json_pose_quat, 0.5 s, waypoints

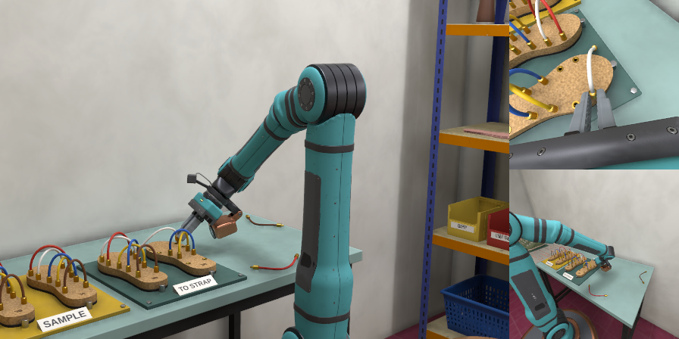R 549 48 58, 22 67 -71, 96 -26 5, 10. Camera -980 1003 627, 77 -61 -21, -62 -79 1
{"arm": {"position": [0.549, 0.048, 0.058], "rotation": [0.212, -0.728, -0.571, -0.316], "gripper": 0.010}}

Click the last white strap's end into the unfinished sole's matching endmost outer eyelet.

{"arm": {"position": [0.549, 0.049, 0.059], "rotation": [0.205, -0.733, -0.574, -0.303], "gripper": 0.000}}
